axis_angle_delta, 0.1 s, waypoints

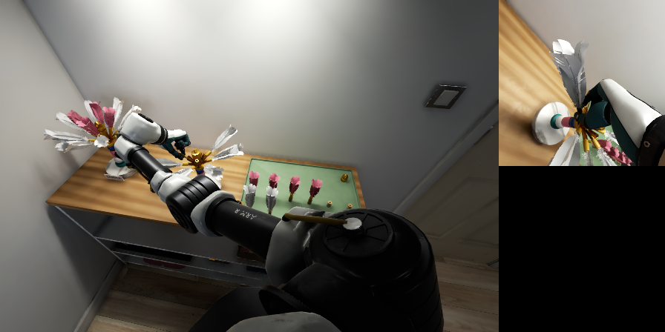R 639 -296 1012, -21 -15 -97, 58 -81 0, 0, tips 16 36 125, 16 58 125, 7 44 66, -10 42 60, -22 40 54. Base. Head -46 46. Camera 50 -61 1552, 48 -50 -72, -72 -70 0

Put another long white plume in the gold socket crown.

position: -0.6 -0.3 -0.5; rotation: -0.53 -0.72 -0.46 0.8; thumb: 0.0 0.5 -0.2; index: 0.0 -0.5 -0.1; middle: 0.0 0.0 -0.1; little: 0.0 0.0 0.0
base: 0.0 0.0 0.0
head: 0.4 0.1
